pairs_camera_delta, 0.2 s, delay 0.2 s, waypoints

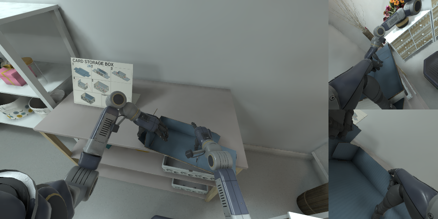R 158 145 733, -12 32 94, -5 -95 31, 85, tips 12 -18 119, 16 119 117, 6 44 74, -10 41 67, -21 39 59. L -52 128 640, 14 71 69, -97 -5 24, 96, tips 14 22 119, 21 -109 123, 4 -106 125, -13 -106 121, -27 -103 103. Base. Camera 1463, 0 -70 -72

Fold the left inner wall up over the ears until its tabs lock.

R: position x=-1 y=+13 z=+11 rotation rx=-2.2 ry=-0.8 rz=-1.5 grip=-14 thumb thumb_x=+3 thumb_y=+3 thumb_z=+1 index index_x=+6 index_y=-27 index_z=+10 middle middle_x=+0 middle_y=+0 middle_z=+0 ring ring_x=-1 ring_y=+5 ring_z=+6 little little_x=+1 little_y=+1 little_z=-1 | L: position x=-66 y=-69 z=-22 rotation rx=-2.7 ry=-10.0 rz=-17.0 thumb thumb_x=+1 thumb_y=-9 thumb_z=+4 index index_x=+0 index_y=+3 index_z=+1 middle middle_x=+0 middle_y=-1 middle_z=+0 ring ring_x=+0 ring_y=-1 ring_z=+0 little little_x=+0 little_y=-1 little_z=-1 | base forward=+0 left=+0 turn_left=+0.0
